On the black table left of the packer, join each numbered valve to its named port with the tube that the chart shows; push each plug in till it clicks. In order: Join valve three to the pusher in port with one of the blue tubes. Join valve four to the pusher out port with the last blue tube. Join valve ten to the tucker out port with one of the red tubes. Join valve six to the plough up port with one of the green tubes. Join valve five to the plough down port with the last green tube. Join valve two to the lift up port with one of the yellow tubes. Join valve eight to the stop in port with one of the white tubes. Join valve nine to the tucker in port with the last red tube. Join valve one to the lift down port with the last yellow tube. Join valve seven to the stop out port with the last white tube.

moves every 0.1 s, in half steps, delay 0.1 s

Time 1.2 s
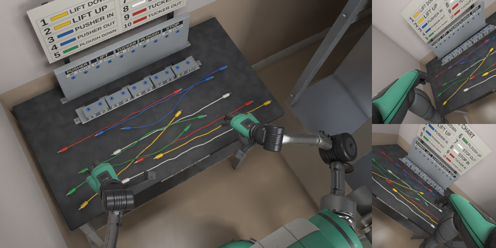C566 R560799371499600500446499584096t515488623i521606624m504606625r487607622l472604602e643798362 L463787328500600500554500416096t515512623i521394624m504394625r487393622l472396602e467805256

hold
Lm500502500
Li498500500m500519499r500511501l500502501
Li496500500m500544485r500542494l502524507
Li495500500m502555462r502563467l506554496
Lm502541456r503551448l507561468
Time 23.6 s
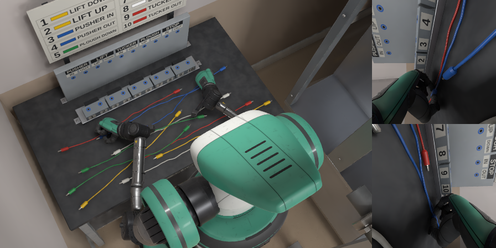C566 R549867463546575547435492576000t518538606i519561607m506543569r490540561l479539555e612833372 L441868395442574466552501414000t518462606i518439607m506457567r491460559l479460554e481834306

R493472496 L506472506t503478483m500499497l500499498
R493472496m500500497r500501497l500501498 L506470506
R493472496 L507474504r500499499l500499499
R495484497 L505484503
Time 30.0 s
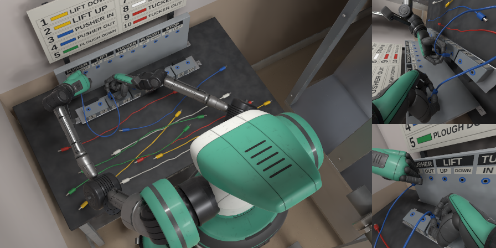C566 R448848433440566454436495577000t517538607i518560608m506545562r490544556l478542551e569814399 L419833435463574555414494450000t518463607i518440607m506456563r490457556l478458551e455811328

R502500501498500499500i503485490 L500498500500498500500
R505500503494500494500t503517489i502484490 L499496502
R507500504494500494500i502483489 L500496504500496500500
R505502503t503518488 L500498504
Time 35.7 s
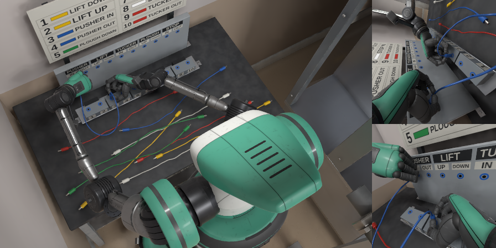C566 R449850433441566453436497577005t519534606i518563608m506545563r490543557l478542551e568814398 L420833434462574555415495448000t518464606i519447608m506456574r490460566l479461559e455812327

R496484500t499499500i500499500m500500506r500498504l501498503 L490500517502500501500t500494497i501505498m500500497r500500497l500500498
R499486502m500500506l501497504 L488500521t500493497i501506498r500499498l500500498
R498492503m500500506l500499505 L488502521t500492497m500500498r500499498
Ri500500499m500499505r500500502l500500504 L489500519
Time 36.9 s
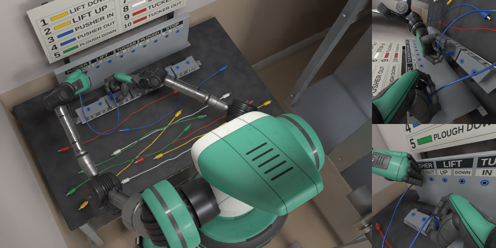C566 R449846433441566454436497577006t518532607i518563608m506544574r490541565l479539560e568813399 L419833436462574555415495448000t520464605i521449605m506456568r490458561l478460555e455810330

R497506510 Lt499486493i500510495m500500499r500500499
hold
hold
Lt500484492i502511494m500500499r500500499l501500499
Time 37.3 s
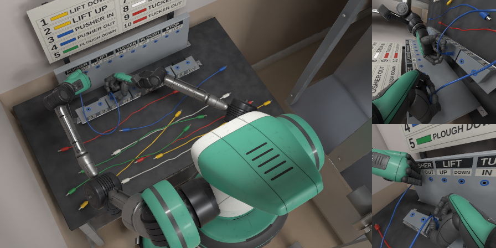C566 R448846433441566454436497577006t518532607i518563608m506544574r490540566l479539560e568813399 L419833436462574555415495448000t520464605i520450605m506456567r490458560l478459555e455810330

hold
hold
Lt500483491i502512493m500500499r500499499l500500499
hold
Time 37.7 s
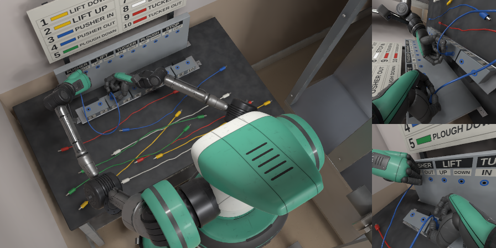C566 R448846433441566454436497577006t518532607i518563608m506544574r490540566l479539560e568813399 L419833436462574555415495448000t520464605i520450605m507456566r490458559l479459553e455810330

Lt501482490i503513493
R497504505
Lt501481489i503514492m500500499r499500499
hold
Lt501479488i503515491l500499499
hold
Lt501478487i503516490m500499499r500500499
R499504506 L493498512
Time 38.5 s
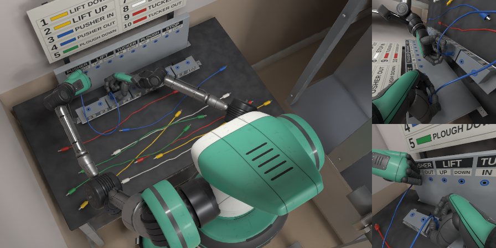C566 R448846433441566454436497577006t518532607i518563608m506544574r490540566l479539560e568813399 L419833436462574555415495448000t520464605i520450605m507456565r489458558l478459552e455810330

R498504508497500501500t500502500i500498500 L496500507t501477486i503517489r500499499l500500499
Rt500505500i500495500 L497500505500500500500i504518487
Lt502476484m500500499
Ri501495500 Li504519486r500500499
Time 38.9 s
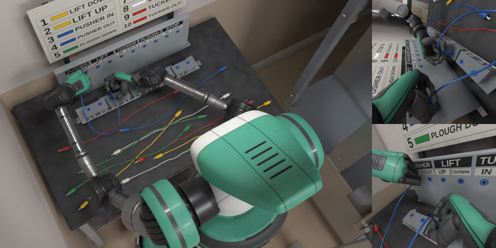C566 R448847434441566453436498577002t518535607i518560608m506544574r490540566l479539560e567813399 L419833436462574555415495448000t519464606i520450606m507455564r490457557l478459551e455811329

R500502504t500497500i501495500
R500506504i501495500 Lt502476483
R499508502i500495500 Lt502475483i505519485
R500512500i500495499
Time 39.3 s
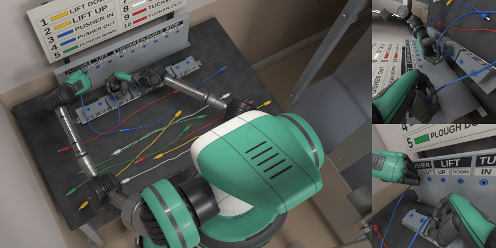C566 R448847434441566453436497577000t518534606i519555608m506544574r490540566l479539560e567813399 L419833436462574555415495448000t519463606i520450606m507455563r490457556l478459551e455811329

R499518502i501495499
R499524502t498499501i500499500
R500530500499498497500t498504499i501497498m500500499r500500499l500501499
R501534498i500497498l500501498
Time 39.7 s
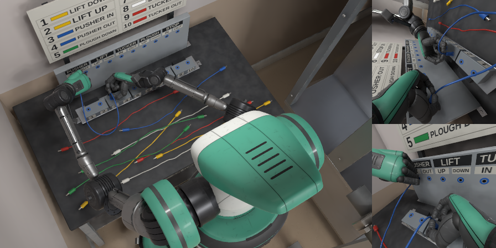C566 R448848434440565453436497577000t521533606i520551608m506544574r490540566l479539560e567813399 L419833436462574555415495448000t519463606i519450606m507455563r490457556l478459551e455811329

R501534498499500497500m500500498r500501498
R501530498
hold
Li505520484
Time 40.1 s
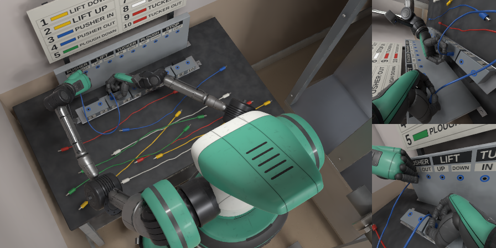C566 R448850435441565453436497577000t523535604i520551606m506544572r490541564l478540558e566812398 L419833435462574555415494448000t519463607i519450607m507455563r490457556l478459551e455811329

hold
hold
hold
R499516502t496502501m500500499r500500499l501500499 L498500503i505520485
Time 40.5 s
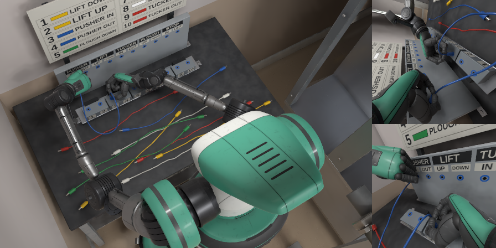C566 R448850435441565453436497577000t523535604i520551606m506544572r490541564l478540558e566812398 L419833436462574555415494448000t519463607i519450607m507455563r490457556l478459551e455811329

R497504505t496500501i500501501m500499500r499500500l501500500 L500500500t501482489i503513490m500500502r500501502l501500501
R498500508t496497502i499508501m500500502r500500501l500500501 L501500498t499495496i500498498m500501507r500502506l501502503
R500498507t495495502i498514502r500500502 L502498497t498506499i498488500m500501506l501502507
R506482506t495495501i498512501m500500502r500500502 L505492491t498508500i498486501m500501508r500501507
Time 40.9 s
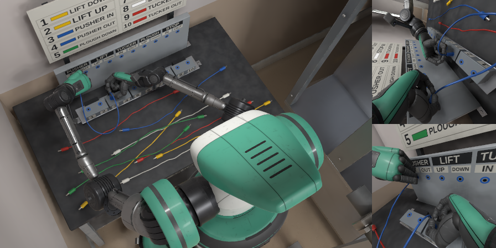C566 R448849436442566453436498577003t521532606i519557607m506544573r490541564l479540558e566812399 L419833435462574555415495448000t518463606i519446606m507456568r490459561l479460555e455812328

R510458506t495496501l500499501e519494518 L510488487t499510501i498488501
R512428503t498499500 L511484485t500504501i499495501r500501503l500500502
R518408501 L511480481i500499500m499500502
R528400496t501501499 L513474478500498500500i500501500r500500501
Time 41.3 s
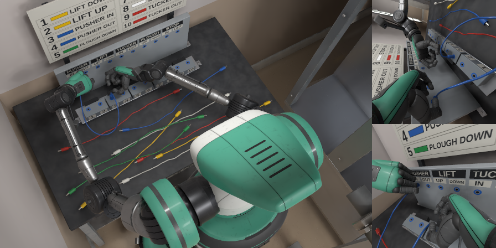C566 R451835436442566453436498577010t517529607i518564608m506543574r490541566l478539559e571811403 L421830432462574555415494448011t517471607i517434608m506457573r490460566l478461559e454813325

R539402493 L514468476500496500500m500500501
R561418494 L516464477500490500500i500501500
R582438499502498501500 L518460478500486500500
R591464507508492502500 L520464477501484498500
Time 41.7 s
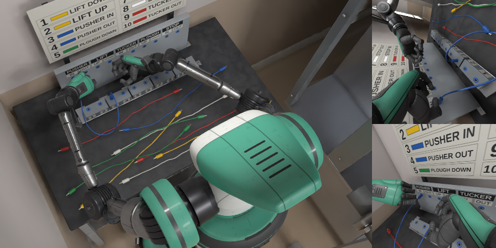C566 R461819435441566453436497577009t518530606i518564608m506543574r490541566l478539559e579810407 L424823427459574553418494444010t517471607i517435608m506457574r490460566l478461559e454815321

R590486513517484503500 L520470477501482498500
R573500517525478505500 L521478475500482500500e512518484
R557504517529476505500 L524480475500482500500
R547506518531478506500 L527486474501482498500
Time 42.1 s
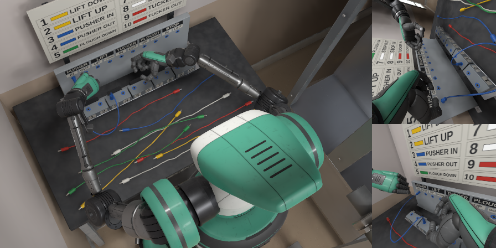C566 R479816438445573459427482566009t518530606i518564608m506543574r490541566l478539559e598812409 L429817421451574547427495432010t517471607i518435608m506457574r490460566l478461559e456819316

R547508518533482507500 L527488474500482500500
R549508519533484507500 L530492473500482500500
R551508520533484507500 L533494475500482500500
R552510521535486507500 L535498479501482498500
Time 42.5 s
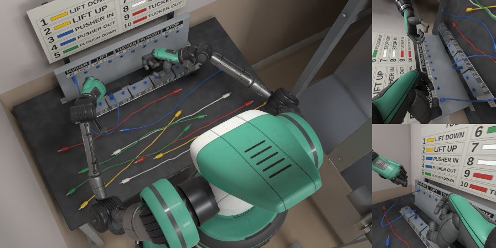C566 R490818443446579471421464549009t518530606i518564608m506543574r490541566l478539559e608812408 L435815415446574540437496423010t517471607i518435608m506457574r490460566l478461559e459822311

R555512525535490507500 L534502481500480500500
R558514527535494507500 L536504482500480500500
R561516531536498505500 L539504485500482500500
R566518534536504502500e560492480 L539508488500482500500
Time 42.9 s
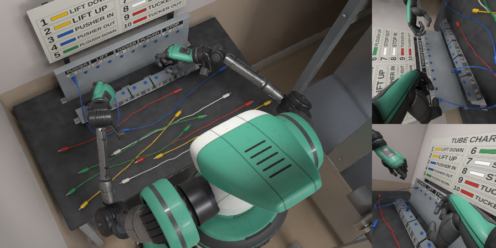C566 R501821449443581488421450535009t518530606i518564608m506543574r490541566l478539559e616812405 L442815412441574533447496415010t517471607i518435608m506457574r490460566l478461559e463825309

R570520534534508501500 L538510490500482500500
R570522534532516498500 L537514492501482498500
R569524536527522493500 L535518492500482500500
R563522535521526487500 L534522494500482500500
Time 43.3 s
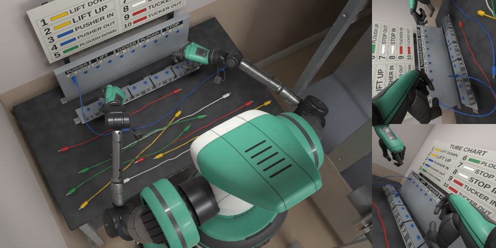C566 R516825457444582514423443529009t518530606i518564608m506543574r490541566l478539559e629810400 L450818409437574525459497409010t517471607i518435608m506457574r490460566l478461559e468828309

R558522532516530484500 L531524495502482501500
R550520529513530482500 L528530496500482500500
R546518524510530478500 L524532495500482500500
R544518523509532477500 L521534496501482498500
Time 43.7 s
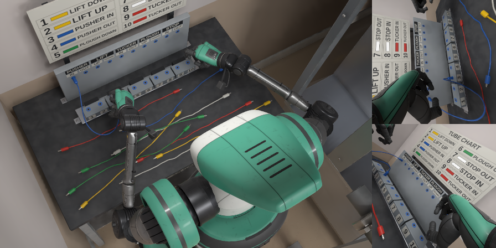C566 R528830465459585534424448538009t518530606i518564608m506543574r490541566l478539559e637809394 L456824408434573517473497404010t517471607i518435608m506457574r490460566l478461559e475831308

R541518524506532478500 L516536496501482498500
R538516522504532477500 L514538496500482500500
R535516520503530474500 L513538498500482500500e518506492
R533518519502530473500 L511540497500482500500e502502492
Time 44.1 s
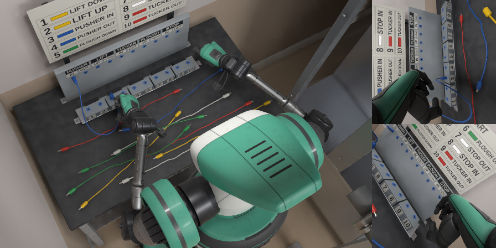C566 R539834471486588545427460555009t518530606i518564608m506543574r490541566l478539559e633817389 L460833407433574507488498401010t517471607i518435608m506457574r490460566l478461559e481834306

R531518518502530473500 L509540496502482501500e504502493
R530518515500528472500 L507540495502482501500e515504495
R529516514498528471500 L506540497500482500500e519504499
R527518513498528471500 L506540497501482498500e506500501
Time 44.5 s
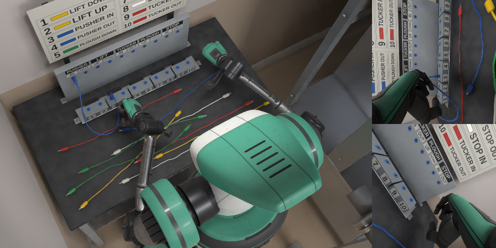C566 R546838474509588546433472568009t518530606i518564608m506543574r490541566l478539559e628819389 L461841406432574499500499400010t517471607i518435608m506457574r490460566l478461559e483834304

R524520514498526471500 L504540498501482498500e494498503
R522520513498524471500 L502544497500482500500e499500502
R525522512499524469500 L502546497500484500500
R528528512498524468500 L504544498500490500500
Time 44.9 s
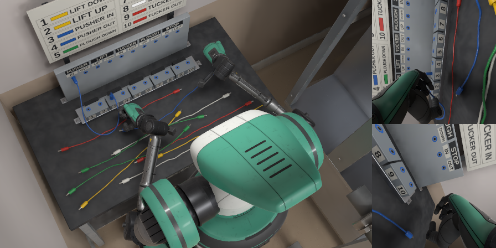C566 R553842477536584540443486581009t518530606i518564608m506543574r490541566l478539559e621821392 L462850405433574490513499401010t517471607i518435608m506457574r490460566l478461559e483834305

R530536513497522470500 L503540499500494500500e495500497
R531554511497518477500 L501536498e489498496
R532568509499512486500 L498530499
R522566506500506493500 L500526500
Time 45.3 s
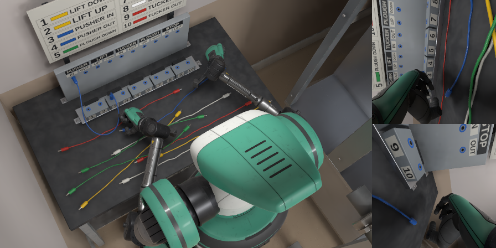C566 R560852480557576531454498589009t518530606i518564608m506543574r490541566l478539559e614822394 L462859404434574488518499402010t517471607i518435608m506457574r490460566l478461559e483835304

R513554501 L503520499
R504532498 L503512499
hold
hold
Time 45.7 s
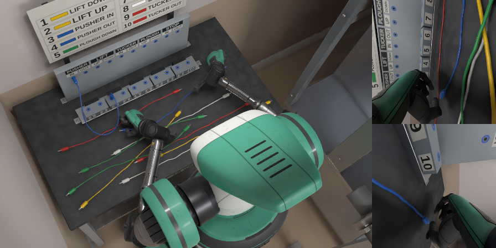C566 R563862480559575530456499590009t518530606i518564608m506543574r490541566l478539559e613823392 L463862404434574488518500402010t517471607i518435608m506457574r490460566l478461559e484835303

R500498500
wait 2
R501498498
R502496497
R502494497
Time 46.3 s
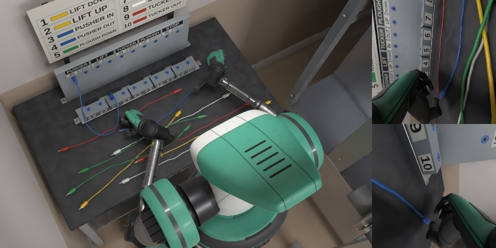C566 R563861480559575530456499590009t518530606i518564608m506543574r490541566l478539559e614823392 L463862404434574488517500402010t517471607i518435608m506457574r490460566l478461559e484835303

hold
hold
R501502498501498498500
R503506495501488498500 L500504500
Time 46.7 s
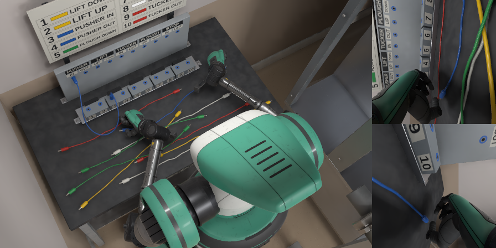C566 R563861480559575530456499590009t518530606i518564608m506543574r490541566l478539559e614823392 L463862404434574488517500402010t517471607i518435608m506457574r490460566l478461559e484835303

R507510492500480500500 L500508500
R506514494500478500500 L501514498500502500500
R504518498500478500500 L501518498
R501522498500486500500 L500520500
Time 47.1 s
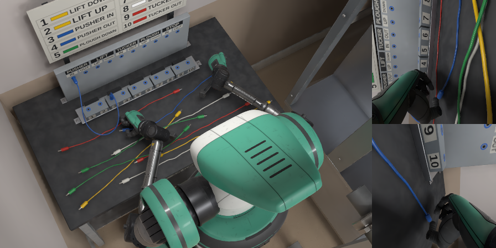C566 R564864479555575538444499583009t518530606i518564608m506543574r490541566l478539559e620822391 L463865404434574488517499401010t517471607i518435608m506457574r490460566l478461559e484835303

R501522498 L500520500
R500518500 L500518500
R499510502 L498512499
R500504500
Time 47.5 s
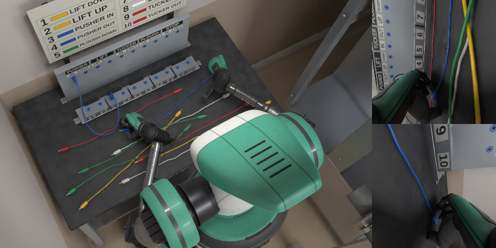C566 R564868479553574541440499580009t517530606i518564607m506543574r490541566l478539559e621822390 L462869404434574488517500401010t517471607i518435608m506457574r490460566l478461559e484835302

Rt500500501 L500502500
hold
Rt500502501i500498501 Lt500498500i500503500
Rt500505500i500496500 Lt501495500i501505500
Ri501495500
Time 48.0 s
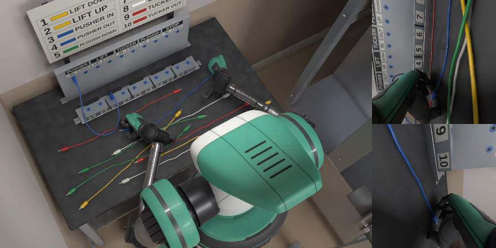C566 R564867479553574541440498580008t517530606i518564608m506543574r490541566l478539559e621822389 L463869404434574488517500401009t517470606i518436608m506457574r490460566l478461559e484835302

Ri501495500 Li501505500
Ri501495500 Lt500498500i500505500
Rt501497500i500500501 Lt500501500i500505500
Rt501506496i501493496m500500499r500500499l501501499 Lt501495496i501507496m500500499r500500499l501500499
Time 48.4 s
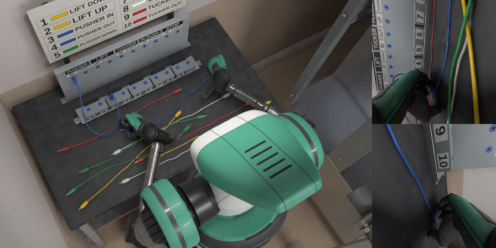C566 R564867479553575541440498580002t517534606i518560608m506543574r490541566l478539559e621822390 L463869404434574489517500401002t518466607i518441608m506457574r490460566l478461559e484835302

Rt502515491i503485491m500500497r500500497l501501497 L500502500500500500500t502485491i503514490m500500497r500500497l501500497
Rt503521487i505480486 L500500500t503478485i505519485
R499496497m500500497r500500497l501500497 L502494501t503478486i504519486m500500497r500500497
R498488496t503522487i505479486m500500497r500500497 L503486502i504520487m500500497r500500497l501500498
